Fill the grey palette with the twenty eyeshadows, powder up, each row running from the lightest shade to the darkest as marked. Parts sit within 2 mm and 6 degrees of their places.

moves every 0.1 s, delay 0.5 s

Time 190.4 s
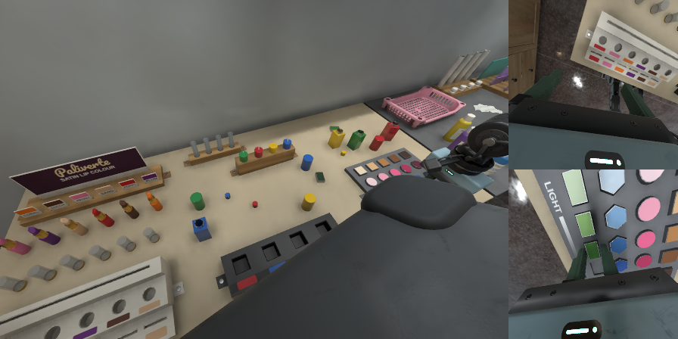C550 R618613319500600499463501593026e646531253 L396572224500600500585500552110e382523149 E468550

R477484546500507500500
R477485545500506500500
R477485546500506500500
R477488546500506500500
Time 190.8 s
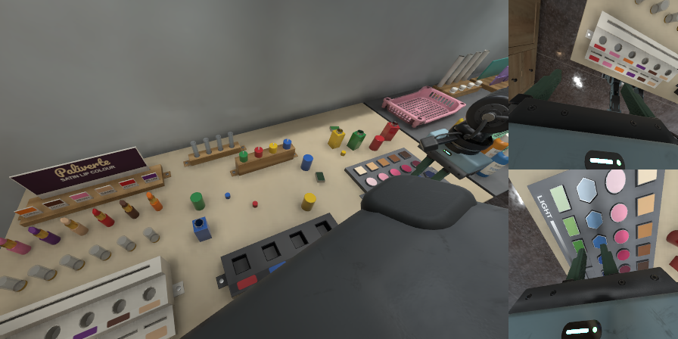C550 R613604330500600500468500595026e645534265 L396572224500600500585500552110e382522149 E468550

R477492546500506500500
R477496546501507500500
R477499547501507500500
R477503547501506500500
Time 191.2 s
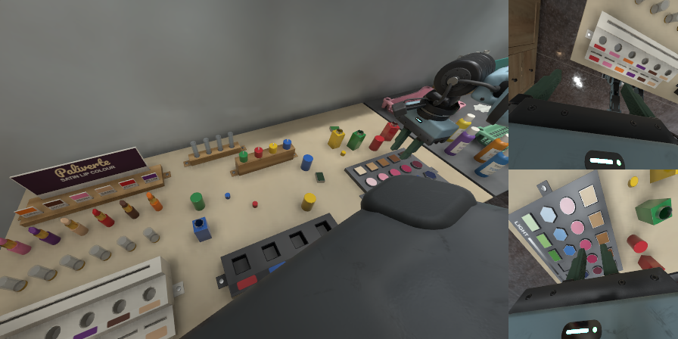C550 R604597350500600500478500598026e639537285 L396572224500600500585500552110e382523149 E468550

R477507546500506500500e462507538
R479514542500506500500e461506534
R481522538501506500500
R486528529501505499500
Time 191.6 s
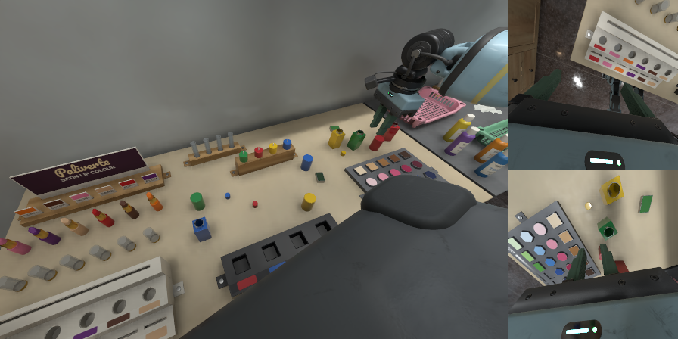C550 R594594370500600500488500599026e627542304 L396572224500600500585500552110e382523149 E468550

R492526519501503499500
R496518511501502500500
R499509505
R500504501
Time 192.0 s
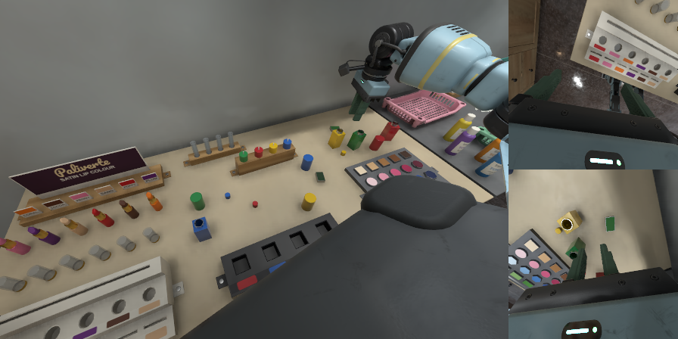C550 R584599389499600499497501600026e610546319 L396572224500600500585500552110e382522149 E468550

hold
hold
hold
R501503500500500500507
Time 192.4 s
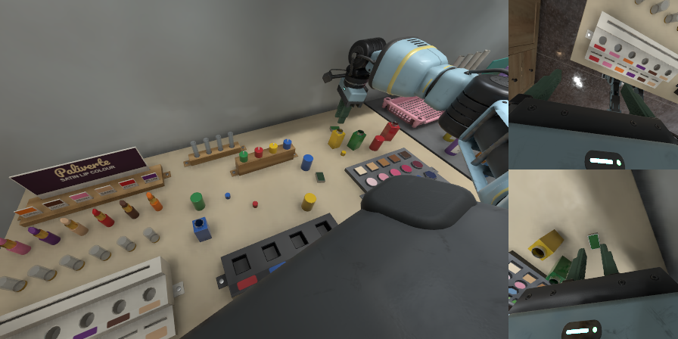C550 R581608396500600499502501600026e603549323 L396572224500600500585500552110e382523149 E468550

R501508500
R500512500500501500500
R500514500
R500514500
R500513500
